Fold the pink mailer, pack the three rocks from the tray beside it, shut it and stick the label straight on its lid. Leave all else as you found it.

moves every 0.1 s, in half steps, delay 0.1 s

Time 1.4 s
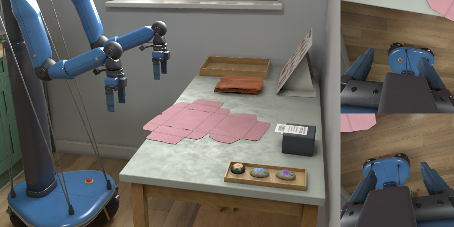C521 R442661695500600500468500405094e368625717 L485661799500600500468500405094e410624818

hold
B501496504
B504487516
B508475531
B511463544
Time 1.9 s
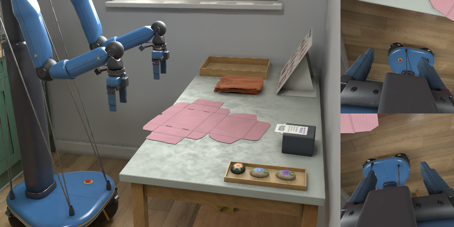C521 R444661696500600500471500404094e369625715 L484661801500600500471500404094e409624816

B514454554
B517448563
B519444568
B520443570
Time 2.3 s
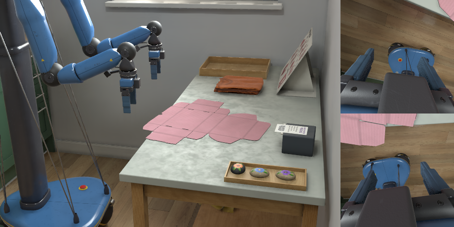C521 R458661690500600500489500401094e380625698 L478661801500600500489500401094e403624805

B519446567
B517451561
B514457553
B511467541
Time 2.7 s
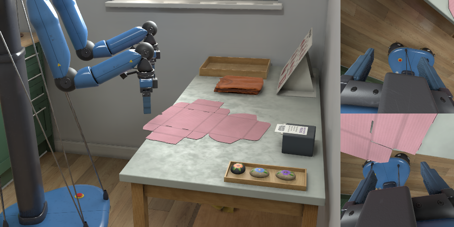C521 R475661689500600500509500400094e397625681 L473661801500600500509500400094e397624790

B506479526
B502491511
hold
hold
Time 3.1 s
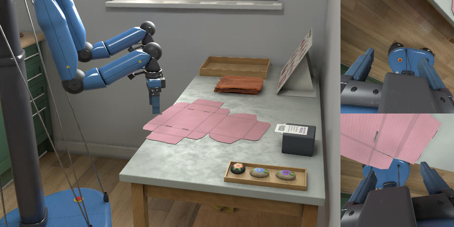C521 R480661689500600500515500401094e405625674 L471661801500600500515500401094e396624783

hold
hold
hold
R501504499 L501502499
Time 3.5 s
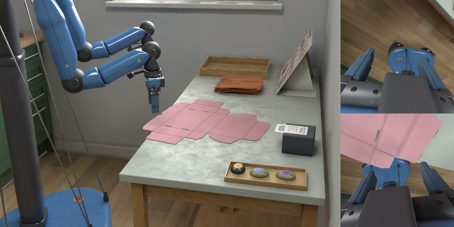C521 R480661689500600500515500401094e405625675 L471661802500600500515500401094e396624784

R499514501e500516500 L499516501e500516500
R499530501e500534500 L499532501e500534500
R499544501e500542500 L499544501e500542500
R500550500e497542500 L500548500e497542500
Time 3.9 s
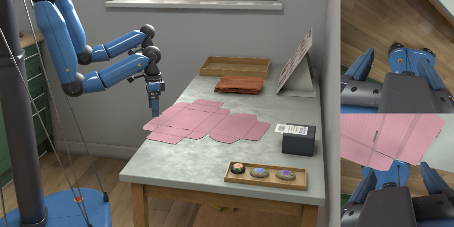C521 R480666689500600500515500401094e405629674 L471666801500600500515500401094e396627783

R501548499e497542500 L501548499e497542500
R501540499e500540500 L501540499e500540500
R500526500e503538500 L500526500e503538500
R499510501e503524500 L499512501e503524500
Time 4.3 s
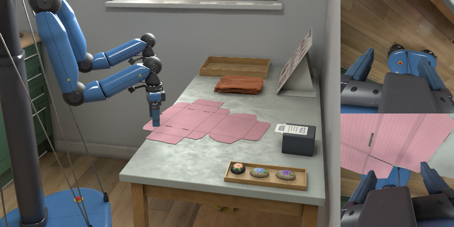C521 R480676689500600500515500401094e405638674 L471676801500600500515500401094e396636783

hold
R500500500
L499500499
hold
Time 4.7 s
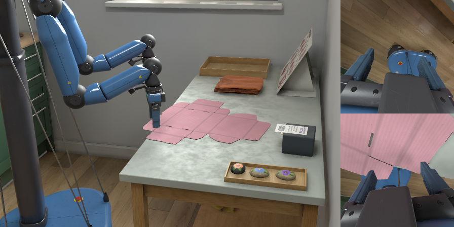C521 R480677689500600500515500401094e405641674 L471677801500600500515500401094e396639783

R503500503500502500460 L500502494496502499465
R525502517497508494460 L500512470480508490500
R551504536494514489460 L500522443459514482460
R575504551492522485460 L498522428445516480460
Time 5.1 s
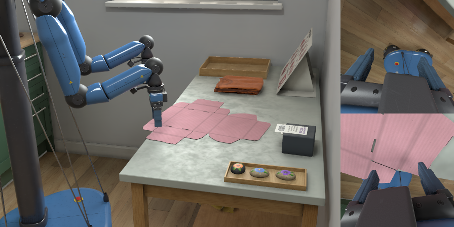C521 R484677692503600498511498401077e407641675 L471679797505599489510488401093e394640783

R591504563492528479460 L496520424440516480460
R598502570493530475460 L492518423435512482468
R600500571494530473460 L490514421434506484476
R600500571497530470500 L487512421436498485500
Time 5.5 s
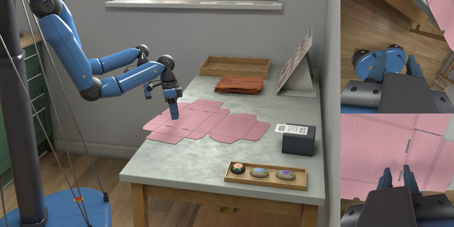C521 R505678706517598490489492401019e419637682 L469683780514582445496444417037e388641784

R600500571498530469500 L486508423434492486500
R596500570500528467500 L485506427434488489500
R588500566503526467500 L485506430436482491500
R568506550501524472500 L485506430437478495500
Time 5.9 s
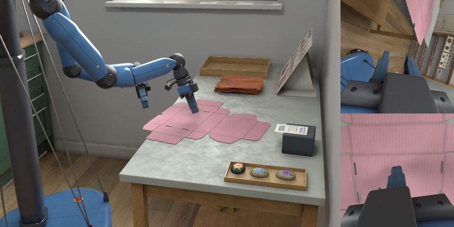C521 R526679721536592482465495406000e433628694 L466685763524545414494412453034e381642782

R544510532499522480500 L484506431439476499500
R521508516499512489500 L484506440446476500500
L485506451458480502500
L489504471476488503500
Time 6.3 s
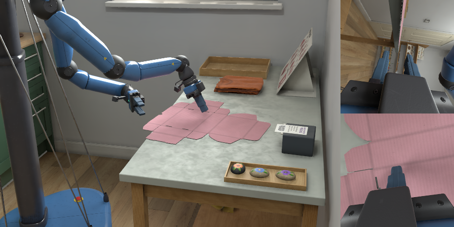C521 R535681727544587476453500412000e440620701 L463686749541506409499400493034e375643779

R499498499500500500500
hold
hold
hold
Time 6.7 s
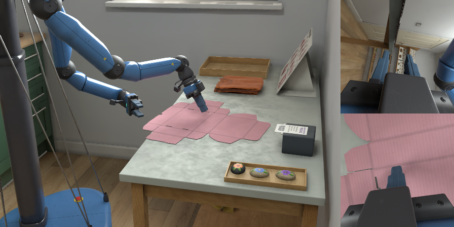C521 R535680727544587477453500412000e440620701 L462687747544500410500400500034e373643778

R500500500
hold
hold
hold
R500510497 L499498501
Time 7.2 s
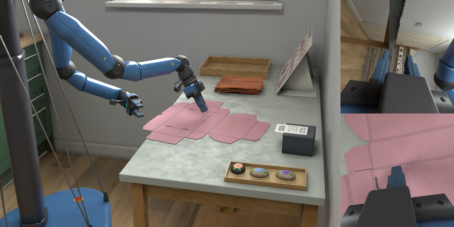C521 R535681727544587477453500412000e440620701 L462687747544500410500400500034e373643778

R501520496
R501522496
R501518499
R501516499
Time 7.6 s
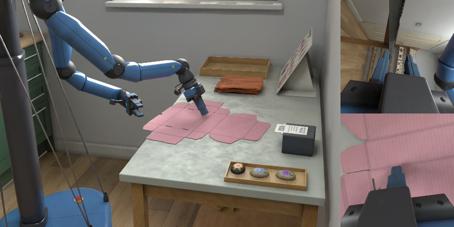C521 R535685726544587476453500412000e441620701 L462686747544500410500400500034e373643778

R497514500
R480512504
R459512509
R443512513
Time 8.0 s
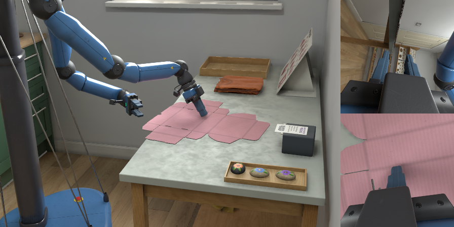C521 R533685727545586476453500412000e440620701 L462686747544500410500400500034e373643778

R434512516
R430512515 L500500500
R431512513
R438512514
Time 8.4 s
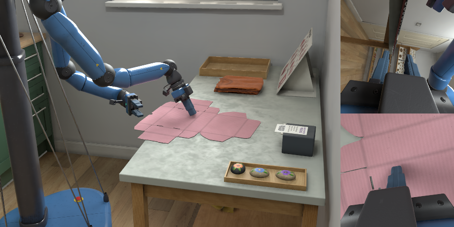C521 R520685731545586477453501412000e430628699 L462686747544500410500400500034e373643778

R450510511
R468498506
R486484501
R497470500
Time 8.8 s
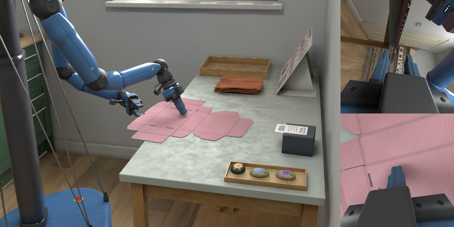C521 R512685733545586476453500411000e423632698 L462687747544500410500400500034e373643778

R500468500
R500478500
hold
hold
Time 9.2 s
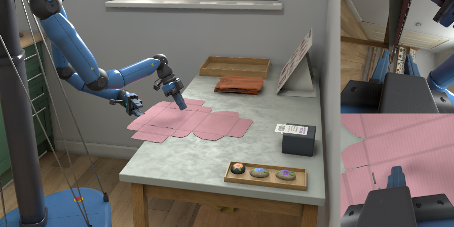C521 R512679733544587477453500412000e423632698 L462686747544500410500400500034e373643778

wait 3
R499500501
hold
hold
R500498500
hold
R500498497501504501519 L501500499500502500500
R506496484516520509500 L514504496500512500500
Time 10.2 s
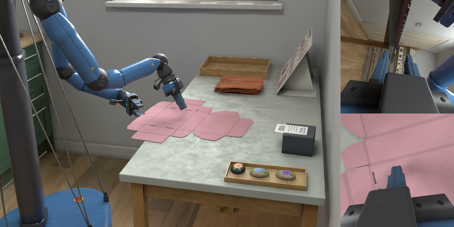C521 R512679733544587477453500412000e423632698 L462687747544500410500400500034e373643778

R514494470531538517524 L526506492500520500500
R516492461535546521500 L528504484499518501500
R516490461535548524524 L521502476500512500500
R512486463535546524500 L514500472
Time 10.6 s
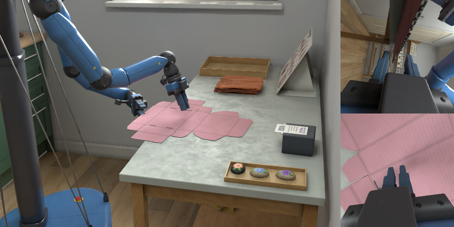C521 R514678728530594485433509427019e428630695 L466687745533500406500400500034e384642781

R509484463537546525506 L511500470501502501466
R509484460537546525500 L508498470
R512484460537544525505 L509498473
R512484460538544526500 L506500484
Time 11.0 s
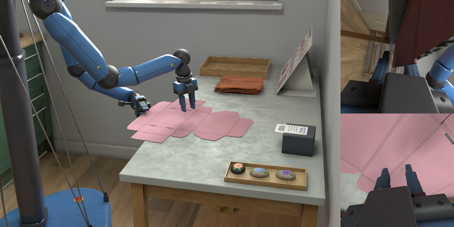C521 R516675719509599505409511459035e436627689 L469687738530500405500400500027e387642781

R512484460537544528505 L503500494
R512480460535544527500
R509478460537542525505
R509476457538542526500
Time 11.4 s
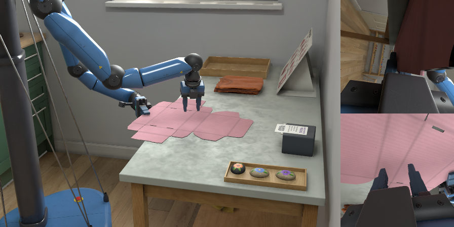C521 R519671710496594533400498494045e443624679 L470688736531500405500400500007e387642780

R509476457538542529504
R509476457538542529500 L500500500
R509476457538542529506
R509476457540540528500
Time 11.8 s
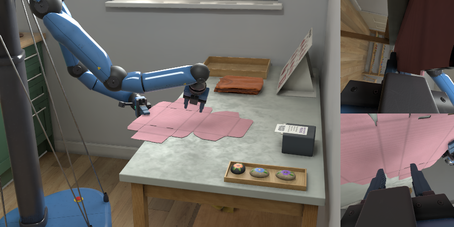C521 R521666700493579561406474522054e445623668 L470688736531500405500400500007e387642780

R509474457540538528504
R509474457541538529500
R509474457541538529500
R508474456541536529500
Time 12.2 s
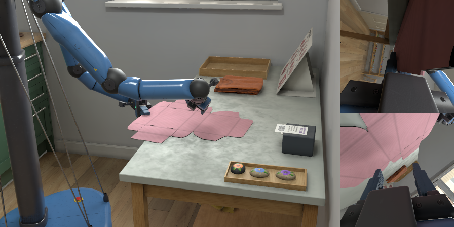C521 R523660691501555584424446536064e445622659 L470688736531500405500400500007e387642780

R509474454543534530500
R509472454544532532500
R509470454544530532500
R508474456543528530500
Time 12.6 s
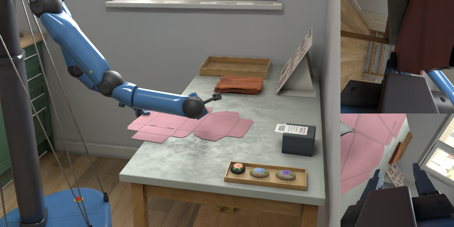C521 R525654680515526595450419530064e443622651 L470688736531500405500400500007e387642780

R506476457540524528500
R504486474523514516500
R501496493507504504500
hold
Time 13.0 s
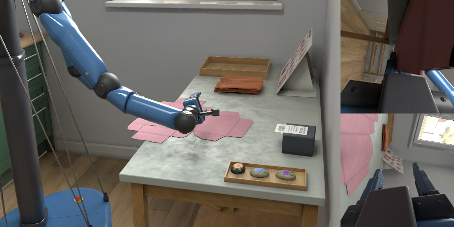C521 R526650672529504596470405513064e440623647 L470688736531500405500400500007e387642780

hold
R500498500 L490500493497490492500
R500498500500500500500 L481498488495480485500
L477494493492482479500
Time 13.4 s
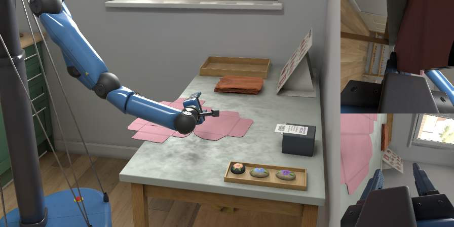C521 R527650672529504596470405513064e440623647 L469688736534499406498400501007e385642780

L477490498490488475500
L480488501490494472500
L485486502491498471500
L485484505491498471500
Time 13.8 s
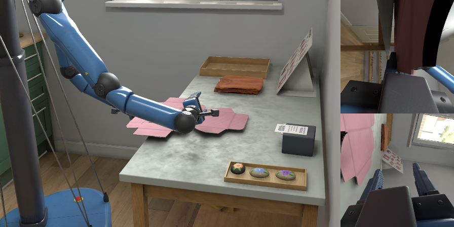C521 R526649672529504596470405513064e440623647 L464686735542486410480402506007e379643779

L483484504491500471500
L482484502493500469500
L483486504493500472500
L489490503493500483500
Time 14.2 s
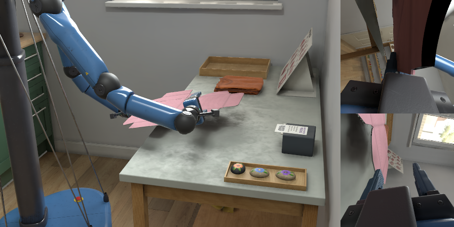C521 R527650672529504596470405513064e440623647 L461683736538471412459410511007e383642779

hold
L500498500
hold
R502500504500500500497
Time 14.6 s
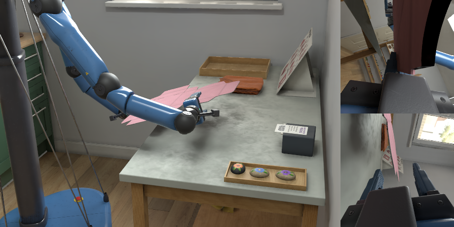C521 R527650672529504596470405513064e440623647 L460682736536466413452413514007e386642780

R510510522500500503500 L500498500500500497500
R518516543499500504500
R521514554499500504491
R517508556500502503485
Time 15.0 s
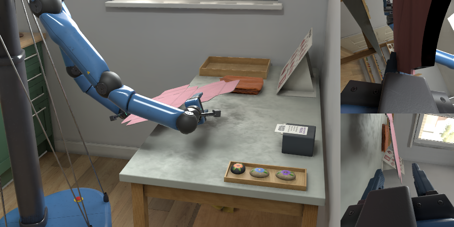C521 R529652677529504596472405513061e442622649 L460682736535466413452414514007e386642780

R514504547499502501500
R511502539499500501496
R510500533500500500500
R510502533
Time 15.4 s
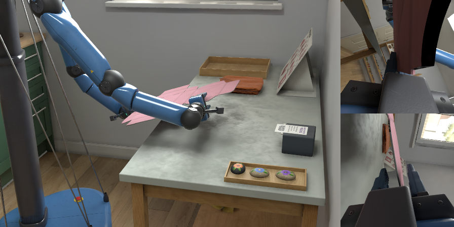C521 R532653688529505596474404513042e444622654 L460682736535466413452413514007e386642780

R509502535
R509502532
R504500520
hold
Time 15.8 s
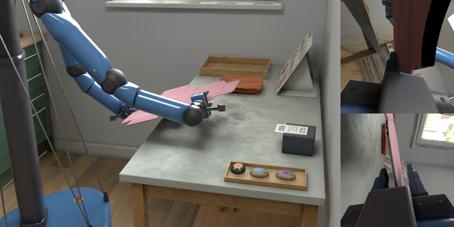C521 R535653695529505596474404513042e445622657 L460682736535466413452413514007e386642780

hold
R500500500500500500460
R500500500500500500460
R500500500500500500460
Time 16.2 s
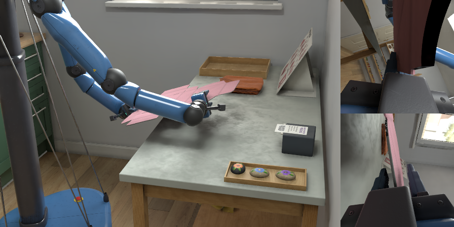C521 R535653696529505595474404513042e445622657 L460682736535466413452413514007e386642780

hold
R500498500500500500467
hold
hold
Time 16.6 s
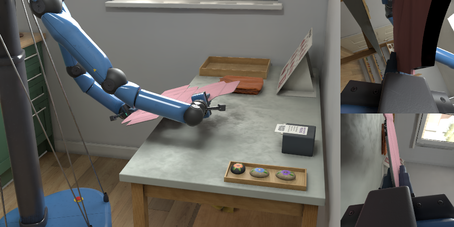C521 R535653696529505595474404513007e445622657 L460682736535466413452413514007e386642780

hold
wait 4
R493476502498500485500 L499496499507502519500
R486454504496498469500 L497490500512502540500
R476444505494498465500 L496484499514500550500
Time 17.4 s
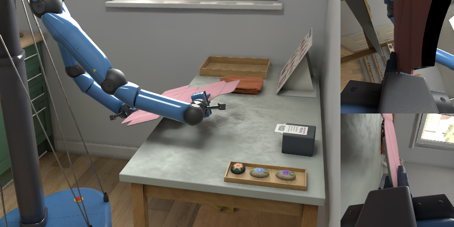C521 R535651696529505595470406514006e443623658 L460682736537471412458410512007e382642779

R473442506495498463500 L500484500516498554500
R475450507495498463500 L506486500516498557500
R476460508494496468500 L510488498516498557500
R476468508494496471500 L514488496516500557500
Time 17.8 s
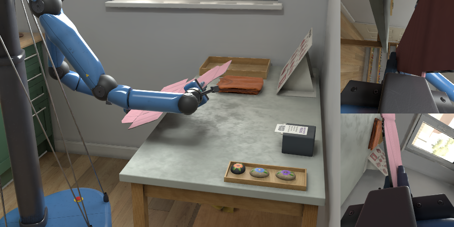C521 R529639697529502596444419518006e435629660 L459678736543498410497400501007e364643776

R476472508494496473500 L515486495517500559500
R478478507495498476500 L517486493517500559500
R482484505495498479500 L519488493516502557500
R486490504496498483500 L522490493516502557500
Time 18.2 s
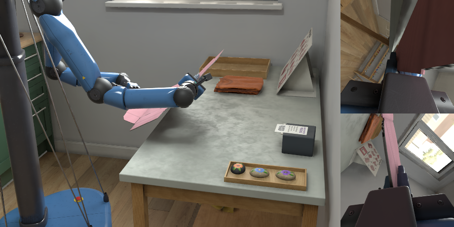C521 R525633698528500596428434521006e431632661 L462676735538528412540409489007e362642776

R490494505496498486500 L524492492516500557500
R493498505495500488500 L525494490516500557500
R492500503497500489500 L526494492516502557500
R492502503497500489500 L528496490516502557500
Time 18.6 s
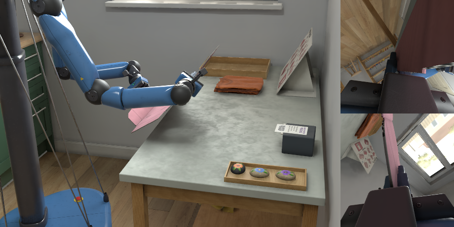C521 R523631699528500596421444523006e429633661 L467674734521552417575437479007e375643778

R493502505495498488500 L529498489516502557500
R493502505496498486500 L531502490516502557500
R490504505496500486500 L531504490516502557500
R488504505496500483500 L532506488514500556500
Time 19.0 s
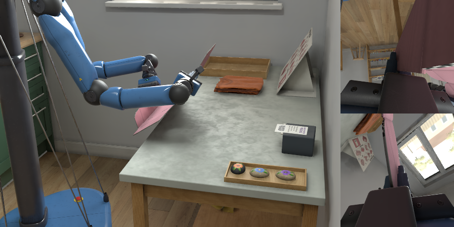C521 R521631699528500596416452525006e427634662 L473674732494565425594479473007e397639777

R481504507493498478500 L532508488514500553500
R468508512491498468500 L525508490510502536500
R458518513488498460500 L515506495505502515500
R458542513487498458500 L506500497500500494500
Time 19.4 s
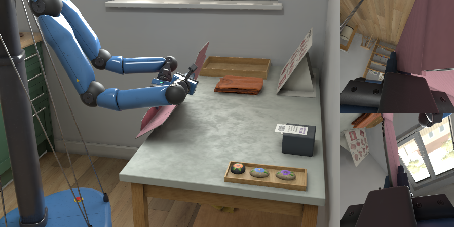C521 R517631700528500596408470527006e423636663 L479677731468566432595518473007e418630775

R461562513488500460500 L496494499495500479500
R450560517486500455500 L490494499490502469500
R436548520485498451500 L489496501490502467500
R426542522485498448500 L489498501490500467500
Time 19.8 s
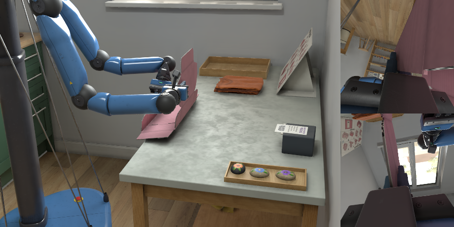C521 R508642703528500596404506528006e413639665 L479677731476567430596506473007e413633776

R427538521483498450500 L487500502491500468500
R443534516485498460500 L487502502491500468500
R465526512490498475500 L489502501491500468500
R504506501499500504500 L492504500493500472500
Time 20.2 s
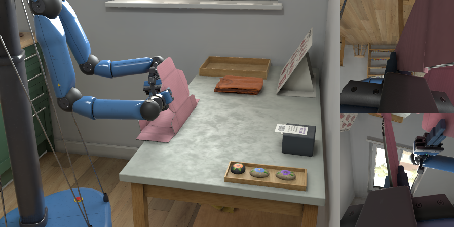C521 R493650707528501596413543524006e399642669 L476677731493565425594480473007e401638777

R542488489505502534500 L493504502493502481519
R568484481508502551500 L494504500496502486500
R580488480509504556500 L497502500498500490500
R580498480509504556500 L499502499497500494500
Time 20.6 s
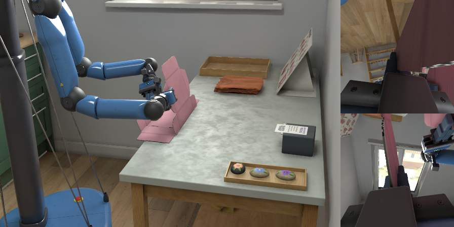C521 R499648706527501596407527525006e406641667 L475678732503562422589463474012e393640778

R571504481507504552500 L499500504498500496500
R543506488502502531500 L498486520
L496472537
R501504501494500503500 L495466544
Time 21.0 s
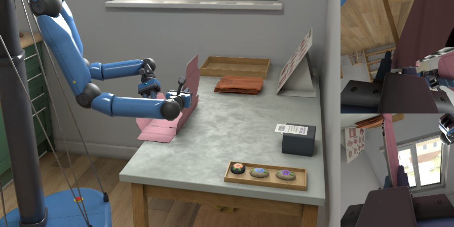C521 R513647702527501596404492527006e420637663 L474677733506561421588459475026e391641778

L495468541
L500480524
L502494507
hold
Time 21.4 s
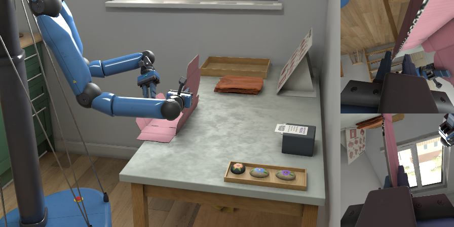C521 R513647702528502596404492528006e420637663 L473670742506561421588459475026e391641780

hold
L494496516513518482474
L489494533527536465500
L488498540533544460500
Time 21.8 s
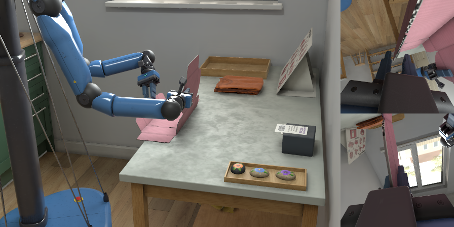C521 R514647702528502596404491528006e420637663 L473670743505564423584456468026e391641780

L489504542535544461500
L492510544536544466500
L494518548538546467500
L502524548538544467500
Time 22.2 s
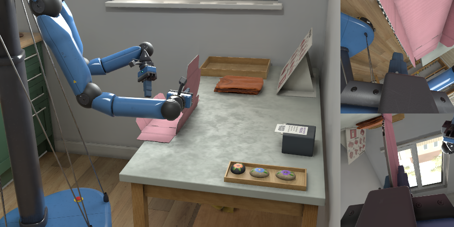C521 R514647702528502596404491528006e420637663 L471671752504581441552448432000e391641780

L509530546538542467500
L515532543541542467500
L519534544542542468500
L523532543542544471500
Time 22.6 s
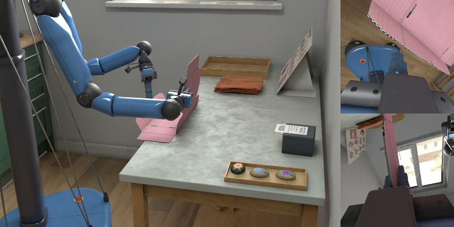C521 R514647702528502596404491528006e420637663 L473677763511593465512464407000e389641779

L525530541540544474500
L529520534533536481500
L535508527525526487500
L542494519514514494500
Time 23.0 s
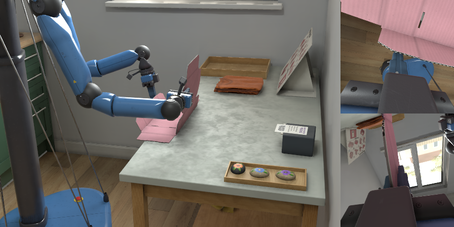C521 R514647702528502596404491528006e420637663 L478683772522597488477493403000e387642778

L544484510
L544478496
L543476485
L537476474
